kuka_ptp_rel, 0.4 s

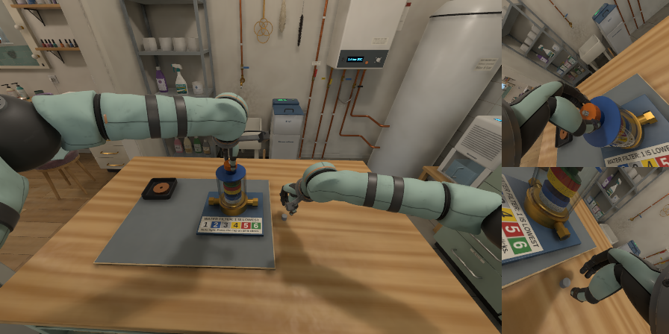R joints 82 54 -76 102 75 -68 74, 562 -105 52, 0 0 -100, 94 34 0, 29, tips 13 18 104, 18 60 105, 3 61 105. L joints 114 42 -93 86 102 -90 112, 598 70 192, 0 1 -100, -96 -26 0, 29, tips 14 -19 104, 18 -60 106, 3 -61 105. Torso joints 247. Base. Head 1 28. Camera 151 1 500, 81 2 -58, 2 -100 0

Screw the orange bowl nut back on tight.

R: GRIP(29.8)
L: PTP_REL {A1 -14.61, A2 7.32, A3 17.82, A4 -1.60, A5 5.87, A6 19.56, A7 -69.73}
L: GRIP(15.3)
L: SET_thumb({thumb_x -0.9, thumb_y 10.3, thumb_z 2.5})
L: SET_index({index_x 0.1, index_y -6.6, index_z 1.9})
L: SET_middle({middle_x 0.3, middle_y -2.7, middle_z 0.9})
